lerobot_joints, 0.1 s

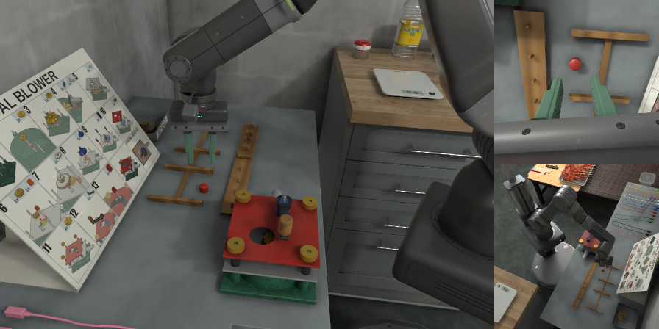R joints -24 47 78 0 55 -103, 587 164 89, -1 0 -100, 81 59 0, 34. Torso joints 472. Base. Camera 145 662 514, 46 -70 -55, -82 -57 3
{"j1.pos": -24.0, "j2.pos": 47.2, "j3.pos": 77.8, "j4.pos": 0.4, "j5.pos": 55.2, "j6.pos": -102.6, "grip.pos": 31, "t1.pos": 472.5, "forward.pos": 0.0, "left.pos": 0.0, "turn_left.pos": 0.0}

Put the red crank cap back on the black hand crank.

{"j1.pos": -24.3, "j2.pos": 50.4, "j3.pos": 79.3, "j4.pos": -0.2, "j5.pos": 50.1, "j6.pos": -102.3, "grip.pos": 31, "t1.pos": 472.6, "forward.pos": -0.1, "left.pos": -0.1, "turn_left.pos": 0.0}
